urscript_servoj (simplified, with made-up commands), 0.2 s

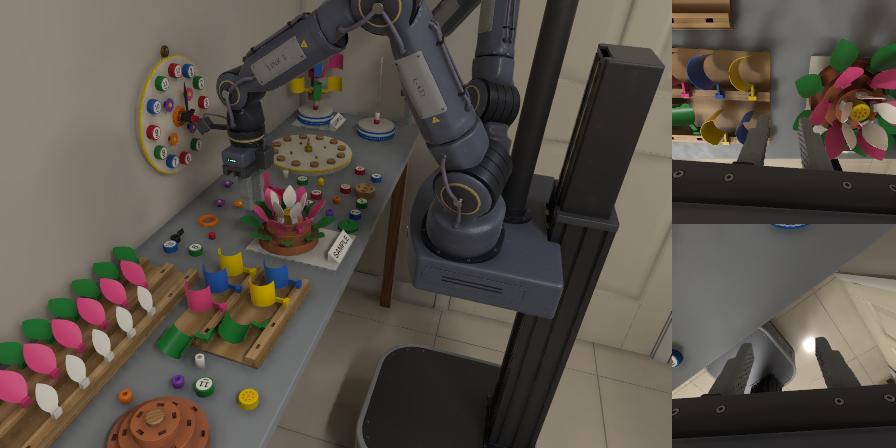R joints 49 7 2 119 -21 41 -2, 262 -459 122, 1 0 -100, -53 -85 0, 63. L joints -12 29 -15 97 -15 58 3, 464 233 164, -5 0 -100, -9 -100 1, 29. Torso joints 526. Base. Camera 52 1056 680, 24 -81 -53, -95 -31 4
right: servoj([0.8585, 0.1271, 0.0299, 2.0687, -0.3591, 0.7102, -0.0308])
right: rq_move(110)
left: servoj([-0.2071, 0.5095, -0.2555, 1.6968, -0.2668, 1.0122, 0.0501])
left: rq_move(188)
set_torso([0.526])
set_base([0.000, 0.000, 0.0000])

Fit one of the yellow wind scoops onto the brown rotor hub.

right: servoj([0.8580, 0.1276, 0.0299, 2.0686, -0.3601, 0.7099, -0.0296])
left: servoj([-0.1168, 0.5293, -0.2825, 1.7417, -0.2709, 0.9213, -0.0043])
